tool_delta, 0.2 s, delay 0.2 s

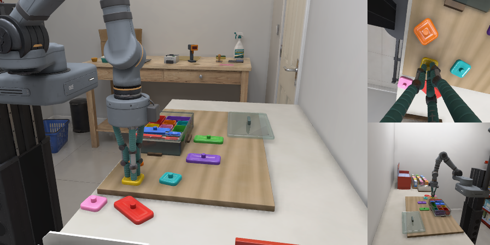R -129 371 688, 0 100 0, 67 0 74, 12. Base. Camera 409, 0 33 95, 100 0 0

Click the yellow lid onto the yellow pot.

R501501489500500500488 B500500500
